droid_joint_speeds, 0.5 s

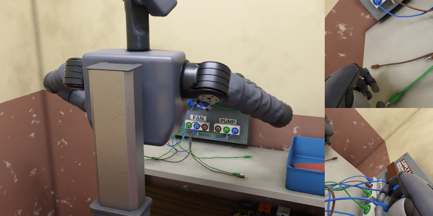R joints 54 37 -53 90 98 -55 -52, 573 -65 198, 18 32 -93, 11 93 35, 0, tips 18 37 105, 19 56 108, 7 45 62, -10 43 55, -22 42 51. L joints 70 53 -125 137 8 -89 117, 348 226 36, 1 9 -100, -97 -24 -3, 8, tips 17 -30 107, 18 -64 108, 6 -44 74, -10 -41 66, -22 -40 59. Torso joints 761. Base. Camera -971 -456 673, 90 34 -28, 35 -94 -2

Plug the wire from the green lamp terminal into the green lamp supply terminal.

[0.02, -0.04, 0.01, -0.09, 0.02, -0.02, -0.05, 1.00, 0.000, 0.000, 0.000, 0.000, 0.000, 0.000, 0.000, 0.000, 0.000, 0.000, 0.000, 0.000, 0.000, 0.000, 0.000, -0.06, -0.07, 0.03, -0.07, 0.01, -0.02, 0.05, 0.91, 0.000, 0.000, 0.000, 0.000, 0.000, 0.000, 0.000, 0.000, 0.000, 0.000, 0.000, 0.000, 0.000, 0.000, 0.000, 0.000, 0.000, 0.000, 0.000]
